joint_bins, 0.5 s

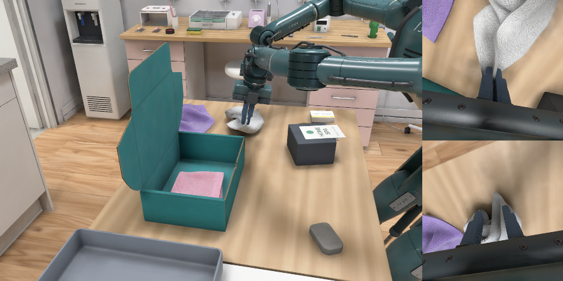R joints 95 51 -110 92 -91 70 -44, 515 -290 877, 10 0 -100, -99 9 -10, 34. L joints 87 -11 -103 56 84 -75 -10, 518 -112 870, 18 1 -98, -97 -17 -18, 3. Torso joints 382. Base. Camera 371 948 1411, 21 -84 -50, -97 -22 -3

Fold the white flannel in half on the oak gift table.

121 135 134 121 145 122 112 72 128 128 128 128 128 128 128 6 128 128 128 128
